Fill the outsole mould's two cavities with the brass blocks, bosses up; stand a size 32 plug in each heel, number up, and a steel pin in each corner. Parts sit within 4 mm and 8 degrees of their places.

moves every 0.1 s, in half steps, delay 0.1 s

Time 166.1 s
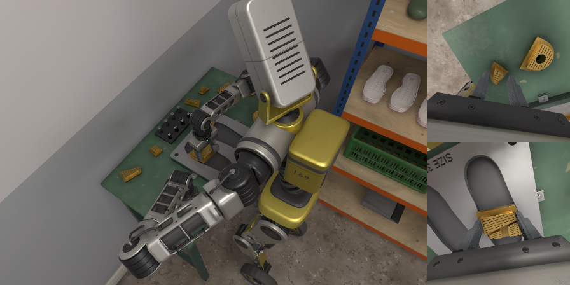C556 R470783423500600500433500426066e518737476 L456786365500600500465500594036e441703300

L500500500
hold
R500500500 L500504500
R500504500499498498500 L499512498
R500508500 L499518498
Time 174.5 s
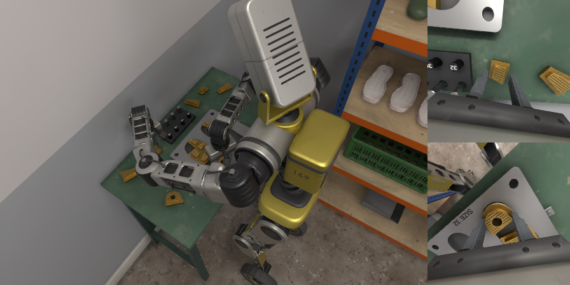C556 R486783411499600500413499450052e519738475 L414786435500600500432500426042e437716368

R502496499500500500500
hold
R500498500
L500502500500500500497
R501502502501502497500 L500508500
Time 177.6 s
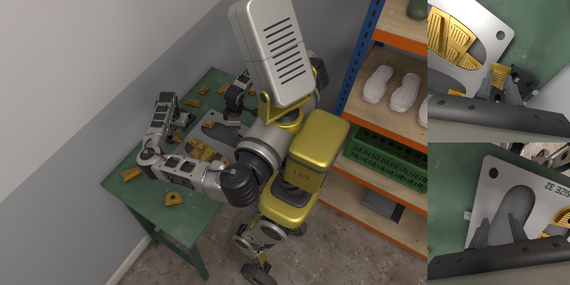C556 R501782453499600499504500400039e550716505 L442778445500600501406500533025e438713373

R539500614500414500500e590438516 L570498527500586500500
R538500612500412500500 L571496529500584500500
R536500612502412499500 L572498526500584500500
R536500612502414499500 L572498526500584500500e524492540
R537500610500414500500 L570498527500586500500e527490542
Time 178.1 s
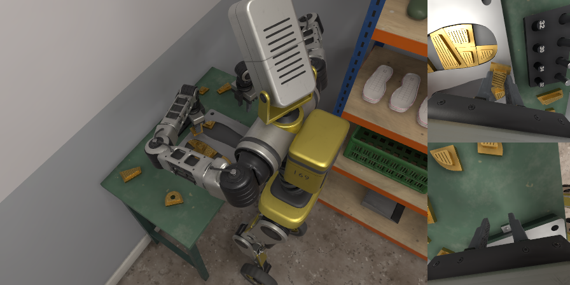C556 R511782483500600500575500434039e574702508 L461778452500600501458499591025e444713382

R536500606500416500500 L568498526500584500500e529490541
R532500595502426499500 L565498524500578500500
R526504578502440499500 L556504521500568500500
R518518553501458502500 L541520514500548500500
R510526530501474502500 L522528509500528500500
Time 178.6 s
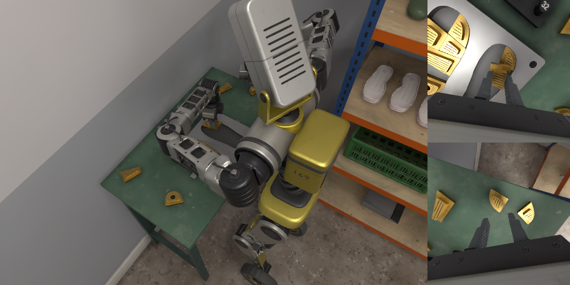C556 R521782509500600500600500496039e586698506 L479779458500600500530500595025e452711392

R505518513502488499500 L508516504
L503504501
hold
L500498500500500500500
R500502500500500500497 L500500500
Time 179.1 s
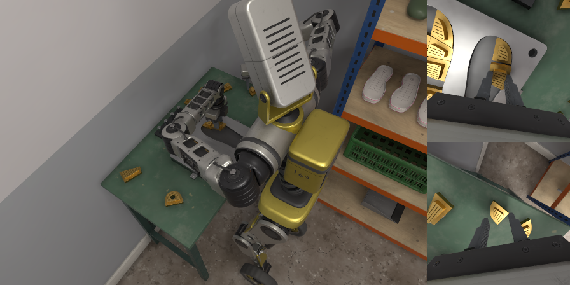C556 R522786513500600500600500508039e586698506 L482783459500600500542500591025e454713394

R499510498 L499502498500502500500
R499516498 L501508497
R500518500 L500512500
R502518499500500500496 L501512502
R502514499 L501512502
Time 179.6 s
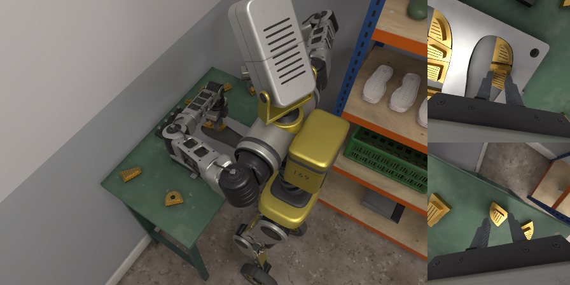C556 R522789513500600500600500508036e585699506 L482785459500600500543500590025e455714394

R500510500 L498510501
L498504501
hold
hold
R500500500500500500484 L500500500500500500510
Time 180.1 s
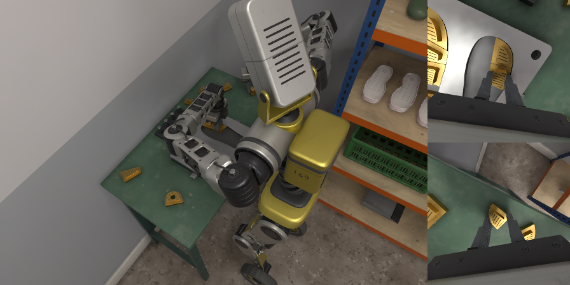C556 R522791513500600500600500508032e584700506 L482787459500600500543500590025e455715394

L500500500500500500504
hold
hold
R500494500 L500496500
R500480500 L500480500
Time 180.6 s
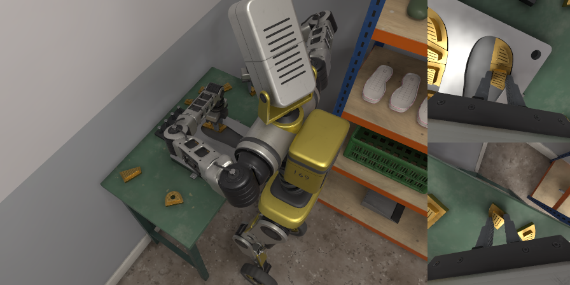C556 R522791513500600500600500508021e584700506 L482787459500600500543500590029e455715394

R496460495 L497472497500498500500
R487442486 L489478491500490500500
R473440469 L473490484500478500519
R452460447 L453498474500462500500
R436482424500498500500e444506515 L434500461500446500536
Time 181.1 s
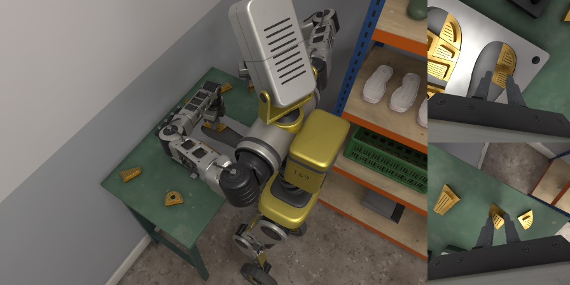C556 R518779509500600500600500508021e586698506 L478782457500600500532500595045e452713392

R423494410e419510517 L412500447499428498500
R417498404500498500500 L397500440500414500518
R416500402500496500500 L391502434500408500500e451498419
R415500400 L389500434500408500500e458494421
R415498400498498501500 L387500435500408500500e466494425
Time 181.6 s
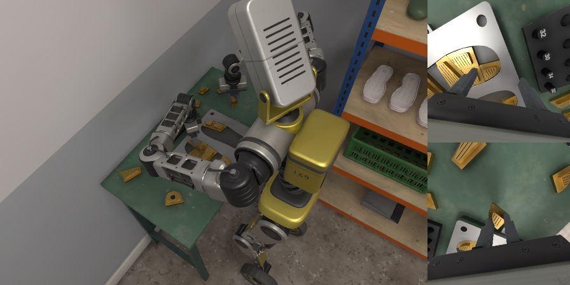C556 R497779484500600500599500511021e564701509 L452782442500600500460500592084e440713375

R416498402498498501500 L389500434500406500500e474496429
R418498401 L388500432500406500500
R416498402501498502500 L388500432500406500500
R416500402 L389500434500406500500
R416500402500496500500 L391500436498408501500
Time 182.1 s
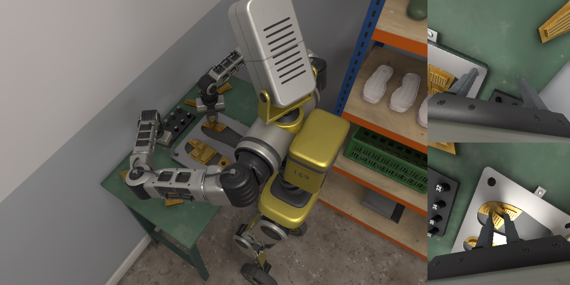C556 R474778458500600500599500512021e533707502 L422782425500600501404500528084e433713356

R418498401e402508428 L393500435498410501500
R422498408e413504424 L400500441500416500500e495492479
R436498424501498502500 L416500451500430500500
R453504444 L437504462500448500500
R473520469 L460520476501466502500
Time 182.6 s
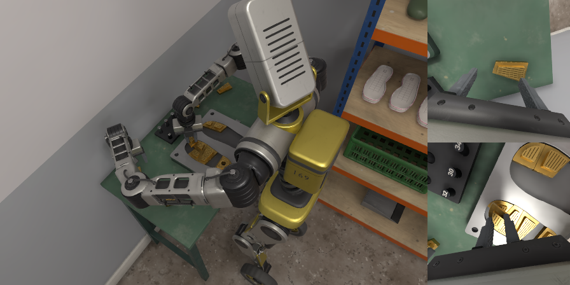C556 R454779435500600500599499515021e508710483 L396782410501600500410500455084e431712349

R487528487 L477526487501480502500
R497518497 L490518495
hold
hold
hold
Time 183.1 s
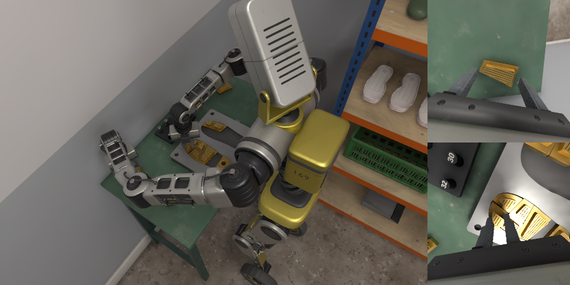C556 R451783432500600500599500515021e504713478 L392786407500600500417500444084e432714350

R501504502 L500506500498500501497
R501508502 L501514502
R501512502 L501520502
R500512500 L500520500500500500495
R500514500 L500516500
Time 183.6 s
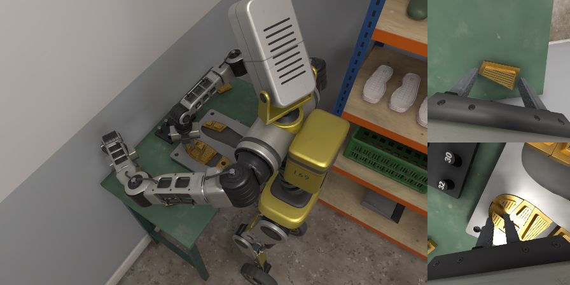C556 R451785432500600500599500515021e505714478 L392789407500600499417499444076e432715351

R500512500 L500512500
R500506500
hold
hold
R500502500498500501510 L500500500500500500480
R500502500498500501505
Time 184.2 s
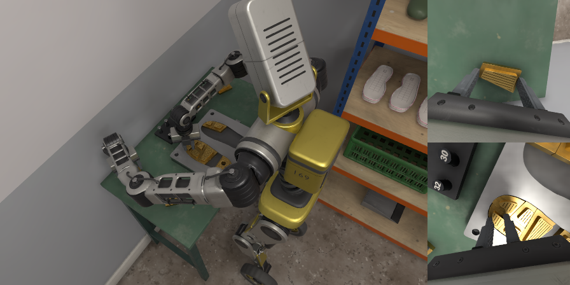C556 R451787432500600500599500515021e505715477 L392791407500600500417500444076e433716352

hold
R500500500
R500492500 L500492500
R500476500 L500476500
R499466509502500499500 L508454506500498500500
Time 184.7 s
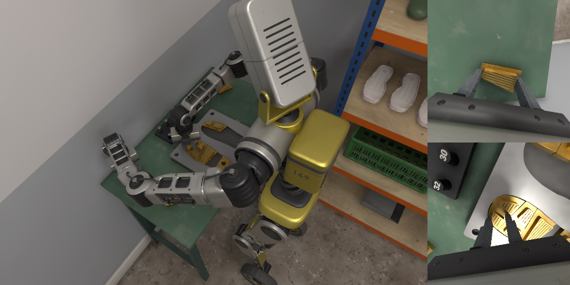C556 R451786432500600500599500515026e505715478 L392791407500600499417500444066e433716351

R500464525502502499500 L523436513500496500500
R500472555504506501516 L550438523500492500500
R497486590507512502500e526478540 L580458536500488500500e495482485
R497498615509514501517e531480542 L605480547500484500500e498494501
R497502628508514499500 L617494553500482500500e503504514
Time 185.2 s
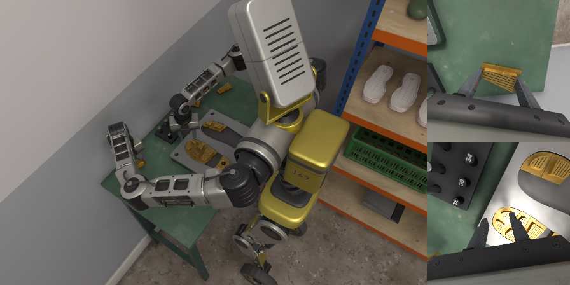C556 R451779443499600503599500510042e508710484 L402779412500600500420499440066e431711347

R496500632511516501516 L620498554502482499500e506514523
R496498632511516501500 L622498554502482499500e508514535
R496500632511516501500 L622498554500482500500e511516545
R496500632511516501500 L622496556500482500500e515514556
R498504617510514499500 L620496554499482498500e519516563
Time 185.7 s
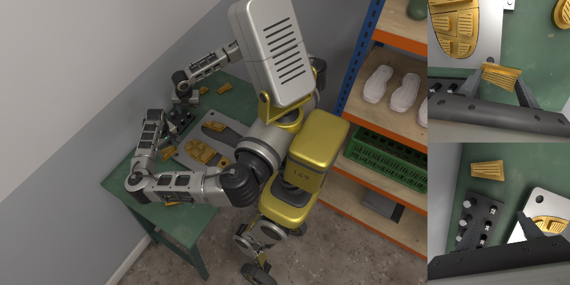C556 R450779478500599511600500496073e517706493 L434778426499600500431499427066e433714354

R497510592508510499500 L620496554499482498500e526516569
R499520559504508501500 L621498552500482500500e533520573
R500532530503504501500 L622498554502482499500e540518575
R499530509 L617498553502482499500e547516577
R500516500 L612498551500482500500e553514575
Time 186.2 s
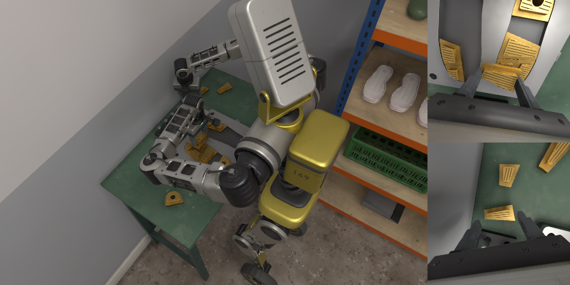C556 R450783500502599517599500487073e518708493 L467778440499600500444499417066e441719373

L594506540500486500500e550516561
L564522527500490500500e539518540
L532524514e524514519
L513512506e511506507
hold
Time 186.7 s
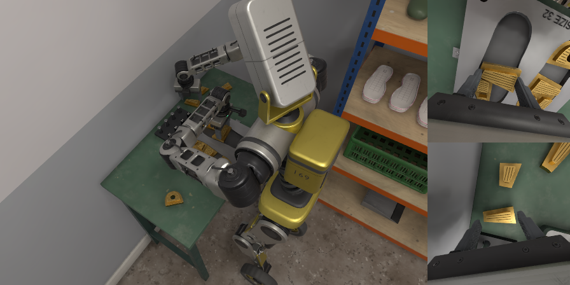C556 R450786500502599517599500487073e518709493 L488782449499600499454499411066e452723387

hold
hold
R500508500500500500497 L500500500
R498516501 L500506500
R498520501 L500510500
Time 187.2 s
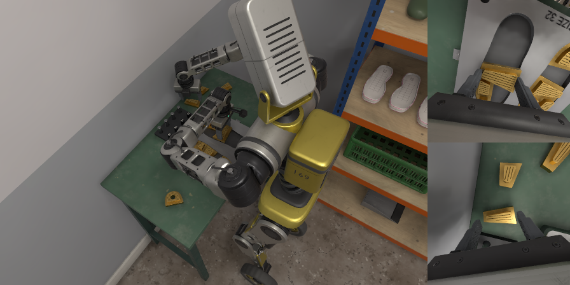C556 R450787500502599517599500487070e517709493 L488783449500600499454499411066e453724387

R500520500500500500496 L500510500
R502516499 L500510500
R500510500 L502510499
R500506500 L502506499
hold
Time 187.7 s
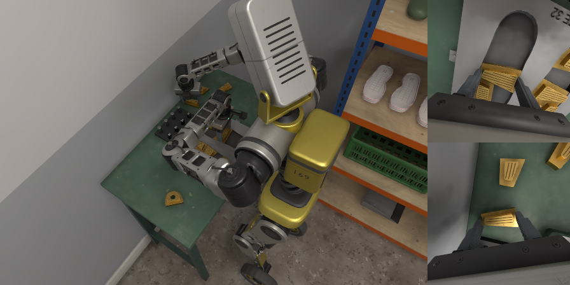C556 R450791500502599517599500487066e517712491 L488787449500600499454499411066e454725386

hold
hold
R500500500500500500485 L500500500502500499510
L500500500502500499505
hold
hold
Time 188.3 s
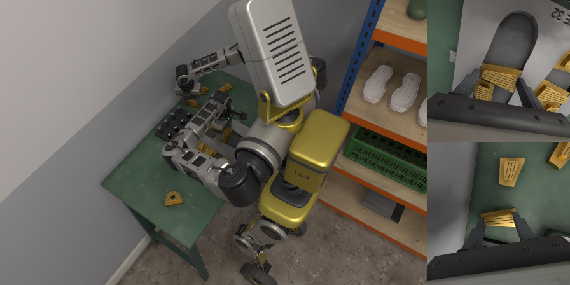C556 R450791500502599517599500487056e517712491 L488787449500600500454500411071e453725386

R500490500 L499494498
R500476500 L499478498
R498456501 L494472494500498500500
R500438500 L485480480498494501500
R503440490502508499500 L468492456498488501495
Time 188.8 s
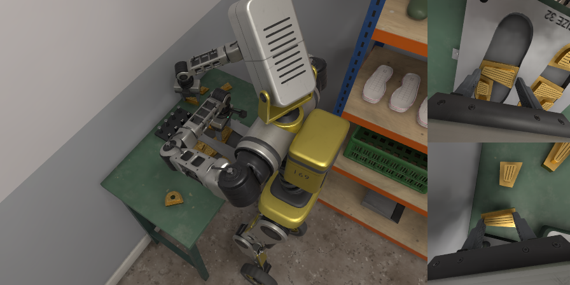C556 R450785500502599517599500487056e517710492 L487783448500600500455500411071e452724386

R511462471500520500500 L450498428500480500500e450500428
R522484440499540498500 L434500406502474499494e441500402
R533494411499560498500 L429500395500472500500e445498388
R540498387500574500500 L426500394499470498495e456496382
R545498379500582500500e493510492 L425500392497470499500e466490376
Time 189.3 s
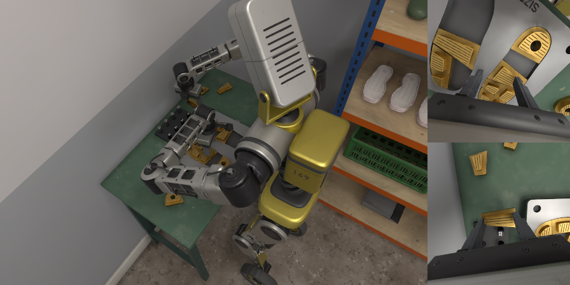C556 R455778485508598515589500454056e519707494 L472782426500600501475500403056e440724365

R548498374499586498500e487512487 L425502392498470501500e476484375
R547500372499586498500e486520484 L425502392500470500500e488478371
R545500373500586500500e487526481 L425500392500472500500
R545498373500586500500e486530477 L425500392498472501500
R545500373497586499500e485532474 L430500399498472501500
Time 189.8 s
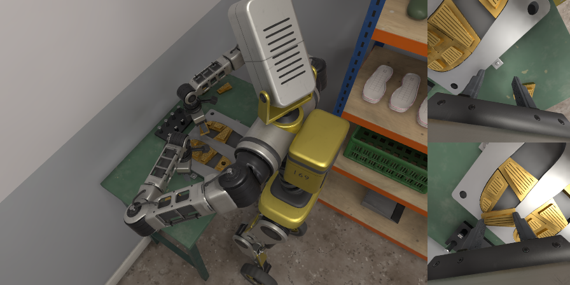C556 R467778452516599506530501405056e516711491 L451782398500600501502501400056e434719331

R544500373497586499500 L437500407500474500500
R540498381500580500500 L453508429500480500500
R535498397500568500500 L471524457500488500500
R524506426500550500500 L485526480
R514524459499530498500 L493514492498498501500
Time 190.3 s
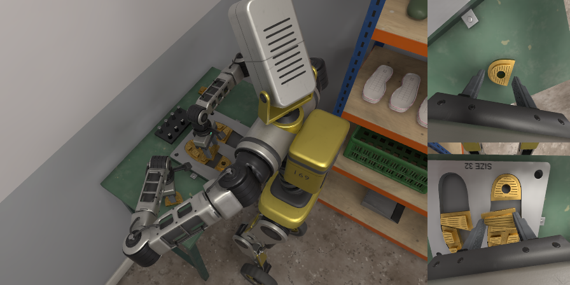C556 R477778421516599494462500408056e512720483 L438785379500600501520501402056e439713309

R507526483497514499500
R501514496498504501500 L501500502
hold
R500498500
hold
R500500500 L500504500500500500497
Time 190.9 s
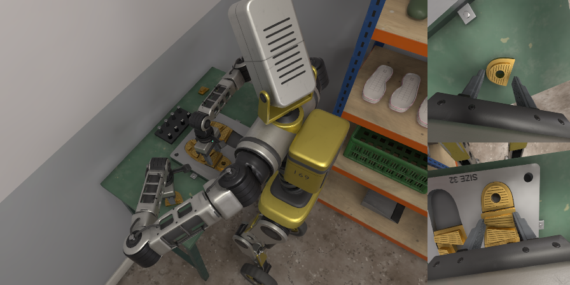C556 R478782417516598492453500412056e512724480 L438786379500600500521500402056e439713309

R498504501 L501510502499502498500
R498508501 L503518501
R500512500 L502520499
R502512499 L499518498500500500496
R500512500 L500514500
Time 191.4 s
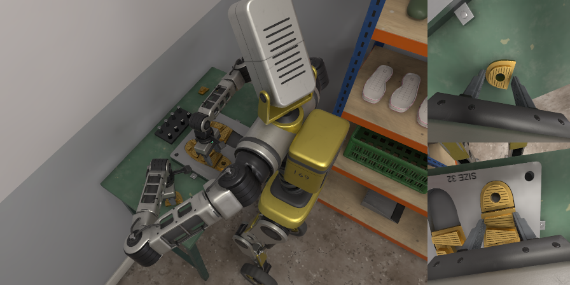C556 R478784418516598492453500412056e512725480 L438789379501600500520500402053e439715310

R500510500 L501508502
L500504500
hold
hold
hold
R500500500500500500510 L500500500500500500480
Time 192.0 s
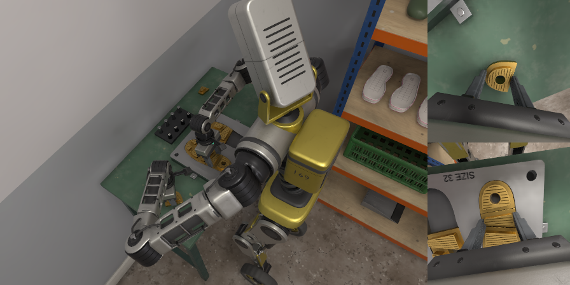C556 R478786417516598492453500412056e513726480 L438791379501600500520500402049e439716310

R500500500500500500505
hold
hold
R500492500 L500492500
R500476500 L500476500
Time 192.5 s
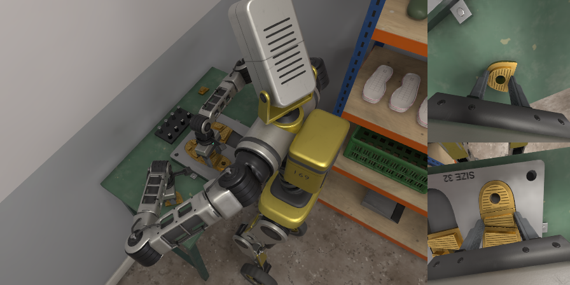C556 R478786417516598492453500411061e512726480 L438791379501600500520500402039e439716310

R505472509500494500500 L504454505501504502500
R513480521501486502500 L513438514501514502500
R530490545501470504492e523480537 L531440530500532500500
R548498572501450504500e543472557 L552462546500554500500
R562502595501436504486e564468571 L569482561500572500500e476510567
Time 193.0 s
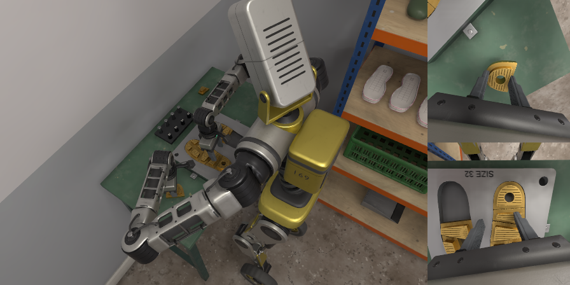C556 R483781424515599495469500405053e515722484 L443779383500600500503500400039e438713311

R570500605500430506500e583464575 L581494570499586498500e475516589
R573500608500426506492 L585496577500592500500e480520602
R573500608499424504500 L588498578500592500500e487520612
R571500609499424504500 L587496576500592500500e496512618
R573500608498424505500 L587498576500592500500e503508621
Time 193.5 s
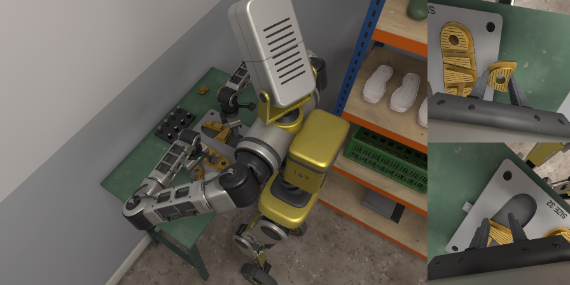C556 R502782452509599503534500406037e538712503 L465778402500600500429500429039e433717335

R572500606498424505500 L587498576500594500500e514504622
R572500606497424503500 L589498575500594500500e525500623
R572500606495424504500 L587496576500592500500
R571500605495426504500 L585496575500590500500
R568500601496428501500 L579496572500586500500
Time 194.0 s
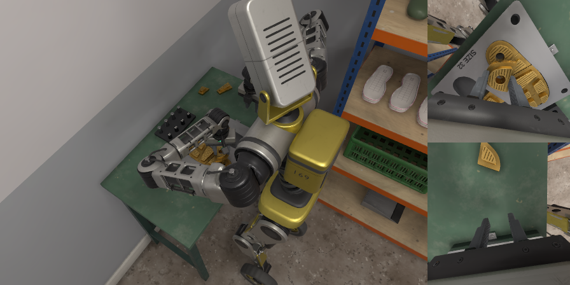C556 R521782481502600503586500450037e576700508 L488779422499600499400499508039e438718368

R564500596496432501500 L572496564502578499500
R555508581496440501500 L560504551502564499500
R540522556498458501500 L542520536500544500500
R524528532500476500500 L524526519500526500500
R509516514500490500500 L509516508
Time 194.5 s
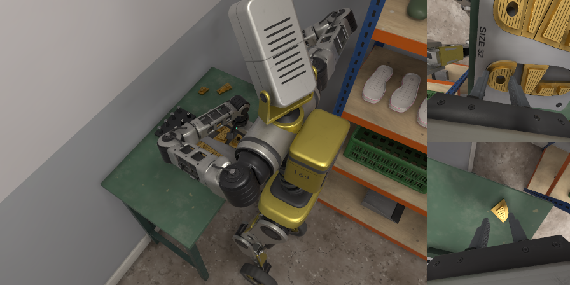C556 R536785501500600500600500498037e598694500 L504781436499600499421499562039e451717388

hold
hold
R500500500 L500496500500500500500
R500504500499498498497 L500500500
R500510500 L500504500
R500516500 L500508500
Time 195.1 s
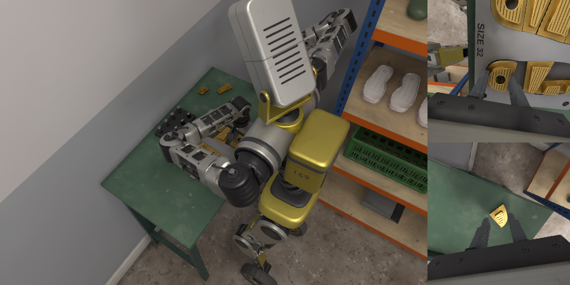C556 R536786502500600500600500501034e598695500 L505783436499600500423499564039e452718389

R500520500 L500510500
R501518497500500500495 L500512500
R501514497 L502512499499500498500
R500510500 L502508499
hold
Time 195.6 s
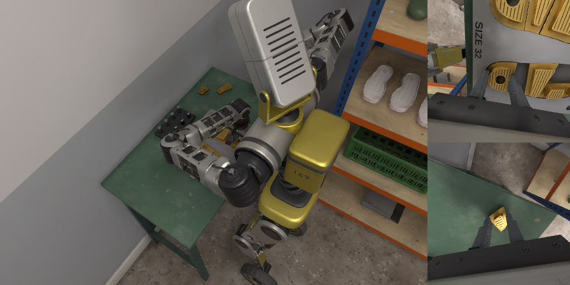C556 R536791502501600500600499501029e596696502 L505786436499600500423500564039e453720389

hold
hold
R500498500500500500485 L499500498500500500510
L499500498500500500504
hold
hold
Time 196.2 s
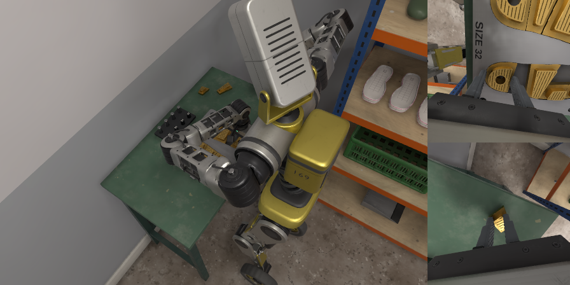C556 R536791502501600500600499501019e596696502 L505787436500600500423500564048e452720388

R500494500 L500494500
R500478500 L500480500
R495458498500504500500 L497472499
R486442490500514500500 L493478492
R472444480500530500500 L483490482500500500503
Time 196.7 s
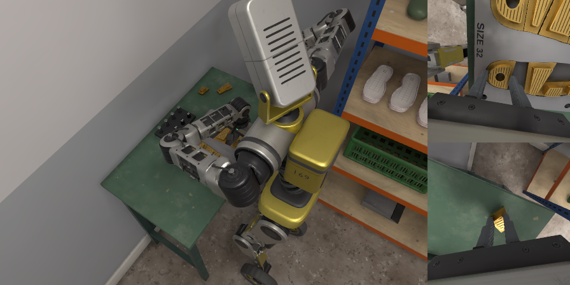C556 R536787502500600500600500500020e598695501 L505783436500600500423500564043e452719389

R452464466500550500500 L469498470e471488472
R433484453500568500500 L454500459500500500504
R419494443500582500500 L441500444
R413498437500592500500e399518532 L431500433500500500507
R410500435500594500500e391516527 L424500426
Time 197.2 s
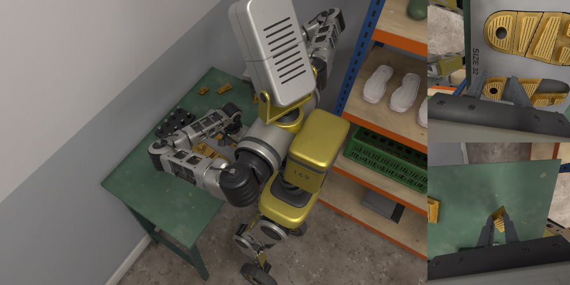C556 R522778492500600500588500452020e587697505 L495782427500600500423500564047e443716379

R411498437500594500500e389518516 L419496422
R412498435498596501500e390522506 L415488419
R412500435498596501500e391524497 L417482418
R410500435500596500500 L418482420
R411498437501596502500 L421482423
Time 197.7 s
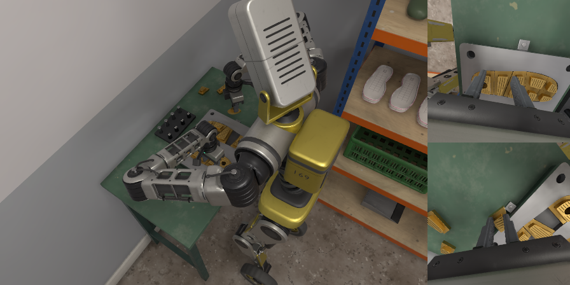C556 R498779475500600500519499402020e558702509 L473780406500600500423500564050e431709350

R411498437501594502500 L425484428
R416498440499590503500 L434486438
R424500445498582501500e420518464 L447488448
R441506457500566500500 L462490462
R461522471501544502500 L475494477
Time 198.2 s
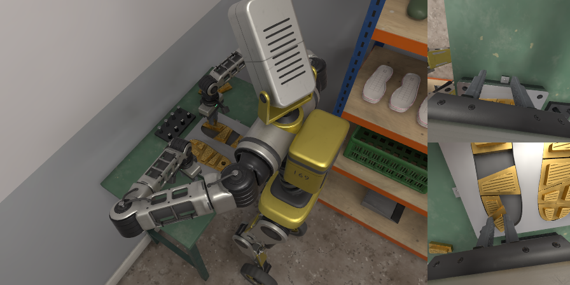C556 R475779459500600500440500420020e532709501 L455776389500600500423500564050e431702323

R478528484501524502500 L485496488
L494498496
hold
hold
hold
